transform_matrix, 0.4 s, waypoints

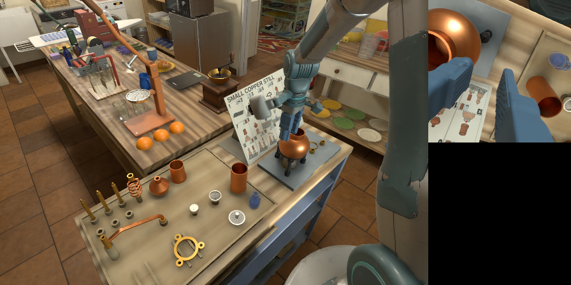R 396 -371 227, 0 0 -100, 5 100 0, 31. Base. Camera 148 234 738, 52 -55 -66, -74 -67 -3
matrix: -0.999 0.047 -0.001 0.396 0.047 0.999 -0.005 -0.371 0.001 -0.005 -1.000 0.227; gripper: 0.031
base: 0.000 0.000 0.000

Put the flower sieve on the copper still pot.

matrix: -0.999 0.047 -0.003 0.401 0.047 0.999 0.007 -0.218 0.003 0.007 -1.000 0.168; gripper: 0.025
